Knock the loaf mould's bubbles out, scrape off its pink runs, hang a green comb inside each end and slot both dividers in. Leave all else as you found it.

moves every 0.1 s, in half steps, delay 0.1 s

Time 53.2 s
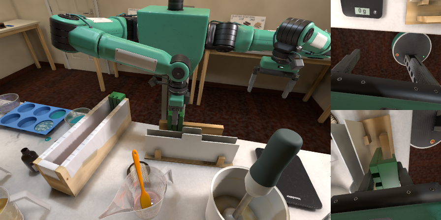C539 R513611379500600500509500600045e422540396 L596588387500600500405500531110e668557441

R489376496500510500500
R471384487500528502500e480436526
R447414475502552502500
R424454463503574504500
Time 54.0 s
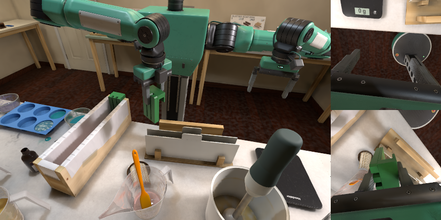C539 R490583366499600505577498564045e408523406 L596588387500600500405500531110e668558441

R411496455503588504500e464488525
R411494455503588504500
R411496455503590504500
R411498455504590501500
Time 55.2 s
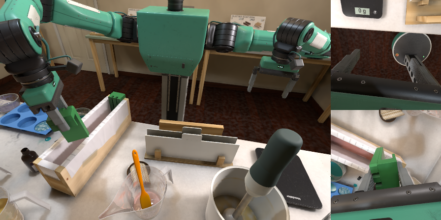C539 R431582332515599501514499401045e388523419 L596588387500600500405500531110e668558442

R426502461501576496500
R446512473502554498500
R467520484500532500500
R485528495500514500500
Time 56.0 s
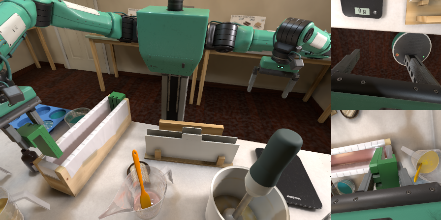C539 R418588324516599495470500405045e387525418 L596588387500600500405500531110e668558442

hold
R502508500498500498500
R502518500497500496500
R500520500
R496516503
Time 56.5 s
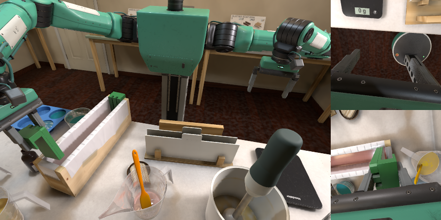C539 R419590324517598494470499405045e386526418 L596588387500600500405500531110e668558442

R493512505
R489510506
R493510505500500502500
R500514502503500506500
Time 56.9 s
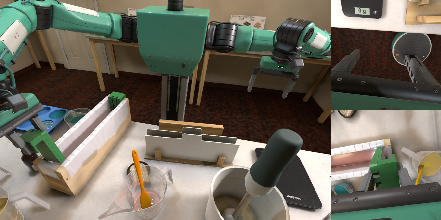C539 R418593324518598494470500405045e385528418 L596588387500600500405500531110e668558442

R510522498505500515500
R513532496506500521500
R511540494506500519500
R507546495505500515500
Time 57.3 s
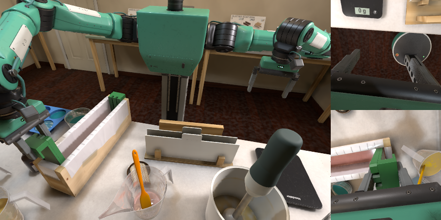C539 R419599323508600497470500405045e390528415 L596588387500600500405500531110e668558442

R501544496
R497538496
R498530498
R498526498
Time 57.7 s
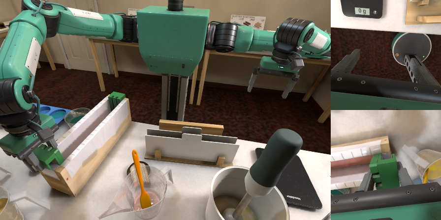C539 R420608322502600500470501405045e394532410 L597588387500600500405500531110e668558442

R498524500
R498524500
R498518502
R498514502
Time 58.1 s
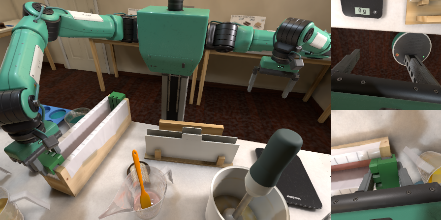C539 R421615322501600500470500405045e394536409 L597588387500600500405500531110e668558442

hold
R498500502
hold
hold
R498500502500500500511
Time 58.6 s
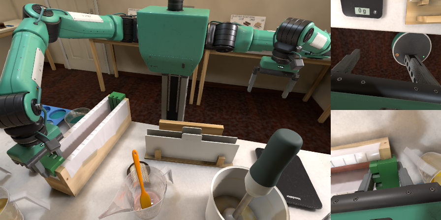C539 R421616322501600499470500405045e394536409 L597588387500600500405500531110e668558442

hold
hold
hold
R499480504
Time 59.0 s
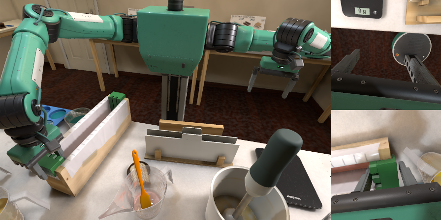C539 R421616322501600499470500405056e394536409 L596588387500600500405500531110e668558442

R499448504
R507420505500492500500
R523406512500480500500
R549420522500458500500
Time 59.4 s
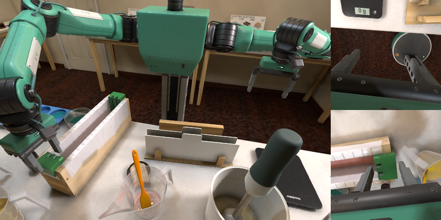C539 R422604322501600499474500403056e394531411 L596588387500600500405500531110e668558442

R575454531500430500500
R594478538500414500500e517484495
R599486539502412500500e523486492
R599488541502412500500
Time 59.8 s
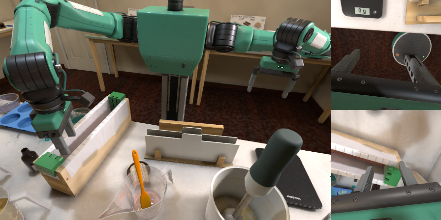C539 R439595329501600500526500404056e395525412 L596588387500600500405500531110e668558442

R597490541500410500500
R597492541500410498500
R597494539500412498500
R597496539500410500500
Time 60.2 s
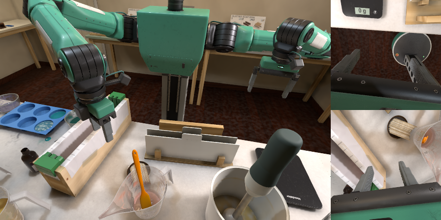C539 R460593338500600500581500441056e400523410 L597588387500600500405500531110e668558442

R597498539500410500500
R599500541502412500500
R599500541502412500500e552506474
R597502539500410498500e553506476
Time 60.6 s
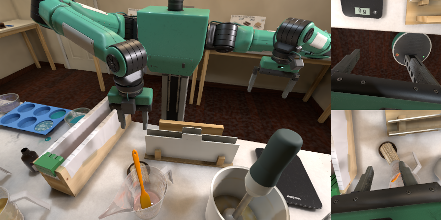C539 R482593346499600501600501505056e409525405 L597588387500600500405500531110e668558441

R597504539500410498500
R597508541500410500500
R597510541500412500500
R599512539500412498500
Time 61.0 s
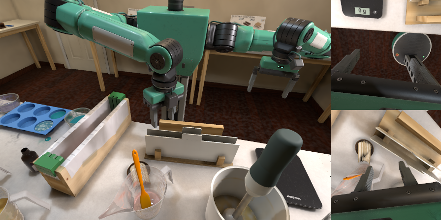C539 R504595354499600500575501567056e421526399 L596588387500600500405500531110e668558441

R597512539500412498500
R586510535500420498500
R569508530500436500500
R542504521500458500500
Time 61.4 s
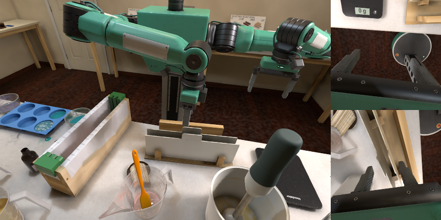C539 R524598362500600500522500598056e435531395 L597588387500600500405500531110e668557441

R516500509
R501498504
hold
hold
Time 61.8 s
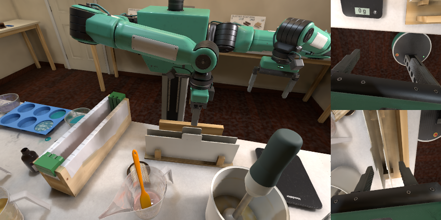C539 R528598363500600500509500600056e439533394 L596588387500600500405500531110e668557441

R500520502500500500468
R500542502
R498550502
R498546502
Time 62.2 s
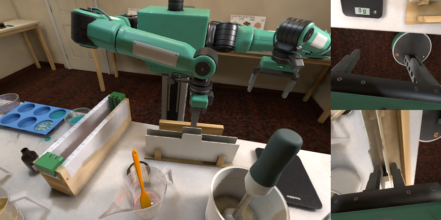C539 R528604363499600500509500600024e440535393 L597588387500600500405500531110e668557441

R499540504
R499536504
R499534504
R498530502
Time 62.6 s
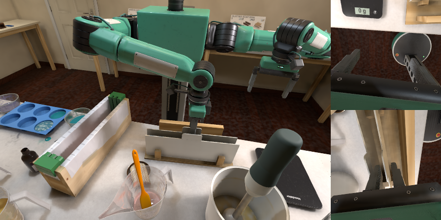C539 R528614363500600500510500600024e440540392 L597588387500600500405500531110e668557441

R498516502
hold
hold
R496498503500500498476
hold
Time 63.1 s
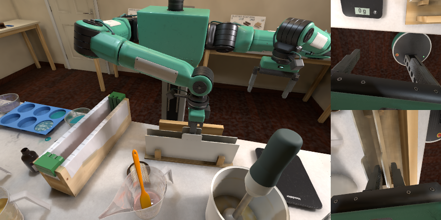C539 R528617363500600500510500600024e441542392 L597588387500600500405500531110e668557441

hold
hold
R499494504
R499472504e505480503
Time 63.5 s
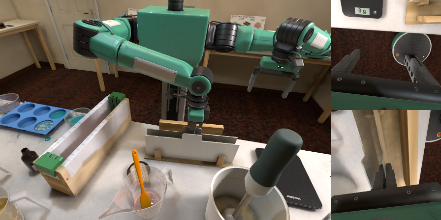C539 R528617363500600500510500600003e440543392 L596588387500600500405500531110e668557441

R498446502
R498430502
R498422502
R498404502
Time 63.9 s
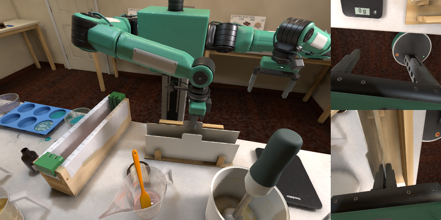C539 R528608363500600500509500600003e440537393 L597588387500600500405500531110e668558441

R498386502
R498372502500502500500
R490372502500506500500
R452404505500524500500
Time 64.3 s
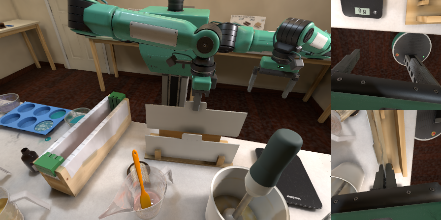C539 R528584363500600500510500599003e439526396 L596588387500600500405500531110e668558441

R410446506500546500500
R383476505500558500500
R377492504500562500500e404482532
R379498508502564500500e405484538
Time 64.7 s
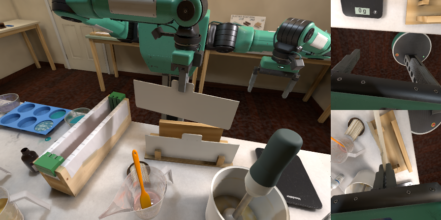C539 R512570364500600499539500592003e425518402 L597588387500600500405500531110e668558441

R382498509500564500500e408488543
R381498507500562502500e411494547
R379498506500562502500e416496550
R379498506500562500500e418498554
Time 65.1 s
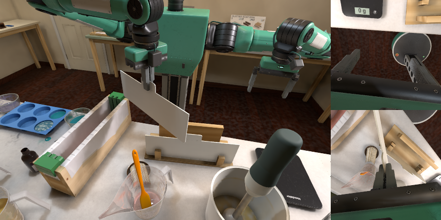C539 R483570365500600500581500559003e399514415 L597588388500600500405500531110e668558441

R379500508500562500500e423502555
R379498508500562500500e429502558
R379498506500562500500e435504559
R381498507500562502500e439506558
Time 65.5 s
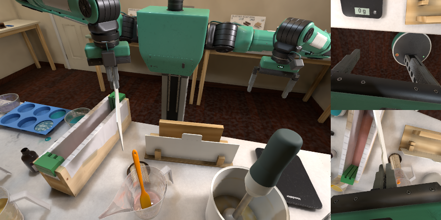C539 R460571365501600500598500521003e386515425 L596588387500600500405500531110e668558441

R385500507500560502500e447508554
R407506505500548500500e461510542
R434512504500534500500
R464522503500518500500
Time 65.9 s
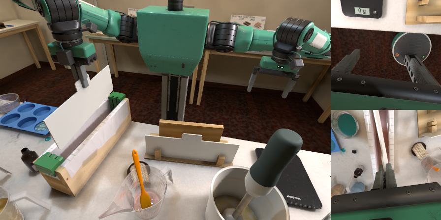C539 R436571366501600500598499478003e374516437 L596588388500600500405500531110e668558442

R486526503500508500500
R496516503
R499504504
hold
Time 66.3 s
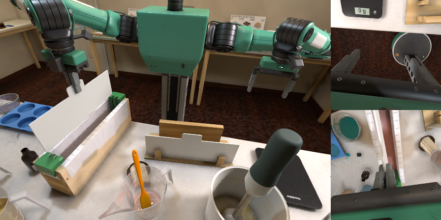C539 R431576366501600500595500469003e372519439 L596588387500600500405500531110e668558442

hold
R501496506
R504498509
R504502509
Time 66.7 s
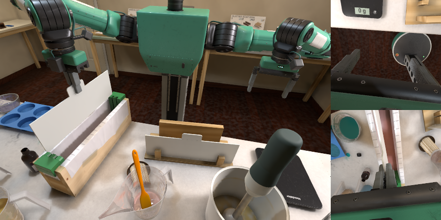C539 R431576366501600500595499470003e371519439 L596588387500600500405500531110e668558442

R501506506
R498510502
R498512502
R498516502
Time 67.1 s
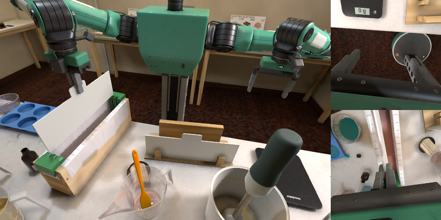C539 R432578367501600500595499470003e371519439 L596588387500600500405500531110e668558442

R498518502
R499522504
R499522504
R498514502
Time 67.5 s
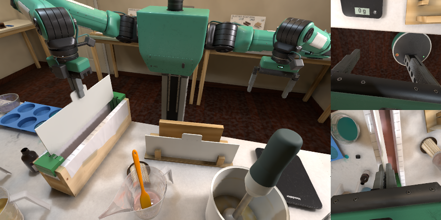C539 R432583367501600500595500470003e370522438 L596588387500600500405500531110e668558441

hold
hold
hold
R501522504
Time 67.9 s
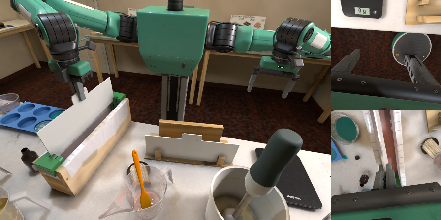C539 R432584367501600500595499470003e370522438 L596588387500600500405500531110e668558442

R501550504
R498564502500500500500e500520488
R498562502
R501556504
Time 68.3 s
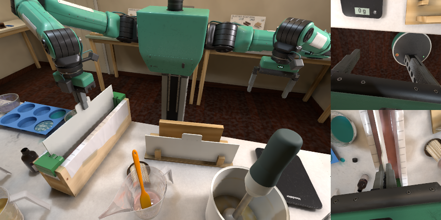C539 R432597367500600500595500469003e370526436 L596588387500600500405500531110e668558441

R499548504
R498536502
R498524502
hold
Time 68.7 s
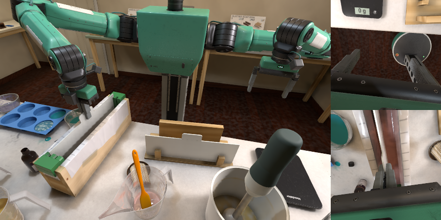C539 R432605367500600500595500469003e370530435 L596588387500600500405500531110e668558442

hold
hold
R500498502500500500517
hold
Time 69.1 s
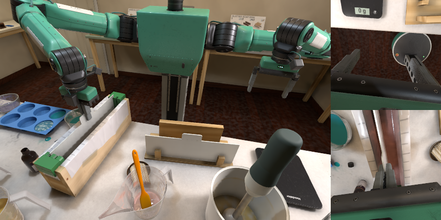C539 R432606367500600500595500469003e369530435 L596588387500600500405500531110e668558442

hold
hold
R499482504
R498450502
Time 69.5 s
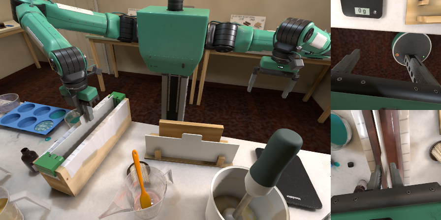C539 R432604367500600500595500469020e370530435 L596588387500600500405500531110e668558442

R508422501500494500500
R526408499500486500500e520458496
R558426495500470500500e538460473
R599460488500448500500
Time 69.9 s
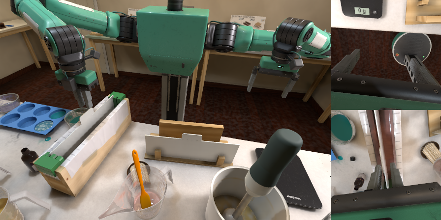C539 R436589367500600500597500477020e371524436 L596588388500600500405500531110e668558442

R625488483500432500500
R631500484500428500500
R632504486500430500500e588502423
R630508486500430498500e593504428
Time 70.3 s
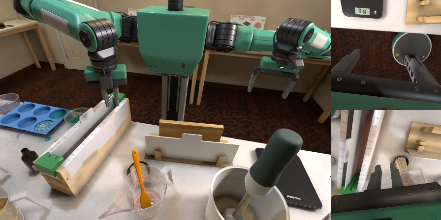C539 R463587363500600500597500526020e386521421 L597588387500600501405500531110e668557441

R630510486500428498500
R630514486500430498500
R627518485498430498500
R625524485498430500500
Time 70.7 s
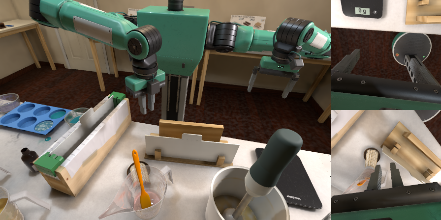C539 R491590360500600501570500572020e407524406 L597588387500600500405500531110e668558441

R623528486500432500500
R622530488500434498500
R604526489500444498500
R576520492498458498500
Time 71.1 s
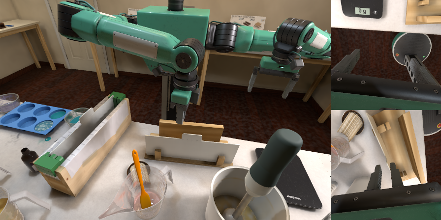C539 R521597356499600501522499598020e436533394 L597588387500600500405500531110e668558441

R544510496498474498500
R514502499
R498498500
hold
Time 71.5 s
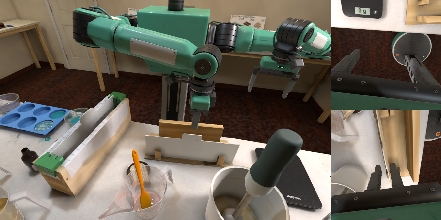C539 R527598355500600500510500600020e441535393 L597588387500600500405500531110e668557441

R498498502500500500500
hold
hold
R498520502500500500504
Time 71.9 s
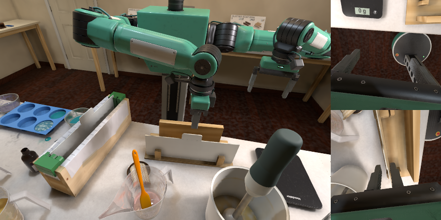C539 R527598355500600500510500600020e441535393 L597588387500600500405500531110e668558441

R498544502
R498552502e505524495
R498546502
R499540504
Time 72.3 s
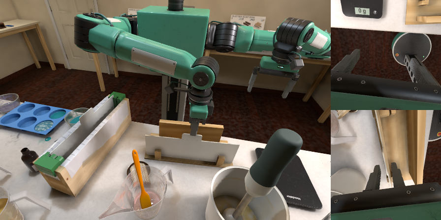C539 R527607355500600500510500600024e442538393 L596588387500600500405500531110e668557441

R499536504
R498532502
R498530502
R496520503
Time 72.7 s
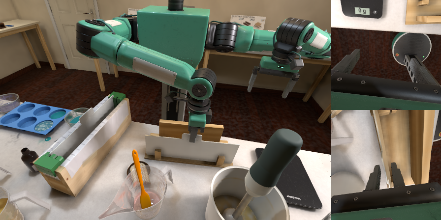C539 R527615355500600500510500600024e442542392 L597588387500600500405500531110e668557441

hold
hold
R499496504
hold
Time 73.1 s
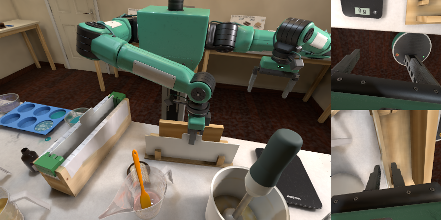C539 R527617355500600500510500600024e442544392 L596588387500600500405500531110e668557441

hold
R498498502500500500476
hold
hold
